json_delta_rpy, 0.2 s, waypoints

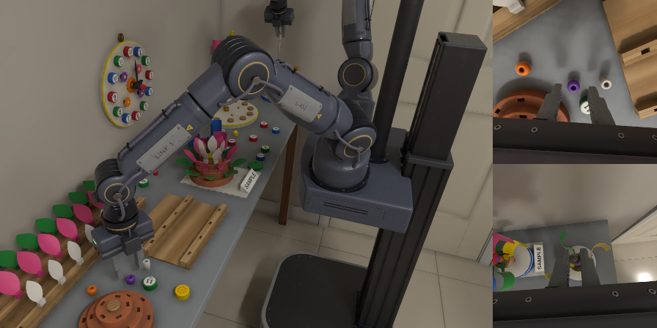R 407 -575 292, -2 -54 -84, -100 3 0, 14. L 446 566 42, 0 0 -100, -53 -85 0, 36. Base. Camera 52 1056 680, 24 -81 -53, -95 -31 4

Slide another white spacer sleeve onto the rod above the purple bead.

{"right": {"position": {"x": -0.2, "y": 0.0, "z": -9.5}, "rotation": {"roll": -0.1, "pitch": 0.0, "yaw": 0.0}, "grip": 0.00}, "left": {"position": {"x": 0.0, "y": -0.1, "z": 0.0}}, "base": {"forward": -0.1, "left": 0.1, "turn_left": 0.0}}
